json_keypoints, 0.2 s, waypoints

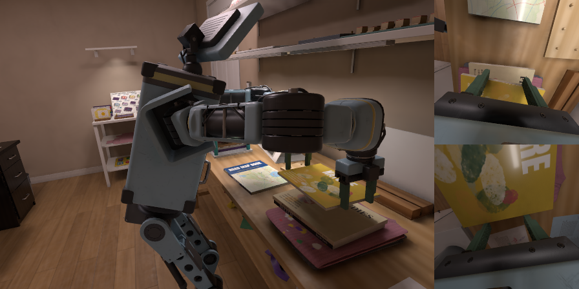R 475 -366 159, 1 -5 -100, 98 18 0, 70. L 425 -96 156, 0 4 -100, 98 18 1, 70. Base. Camera 69 -910 535, 7 95 -31, 99 -10 -7
{"right": {"points": [473.7, -360.8, 278.4, 430.7, -374.4, 158.4, 519.4, -358.1, 158.6]}, "left": {"points": [424.6, -101.7, 276.1, 469.6, -88.3, 156.8, 380.7, -104.7, 155.6]}, "base": [0.0, 0.0, 0.000]}

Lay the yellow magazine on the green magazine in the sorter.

{"right": {"points": [465.7, -351.6, 292.5, 421.8, -361.2, 172.5, 510.3, -345.6, 172.6]}, "left": {"points": [423.4, -102.7, 291.2, 469.2, -93.6, 171.8, 380.0, -108.6, 170.7]}}
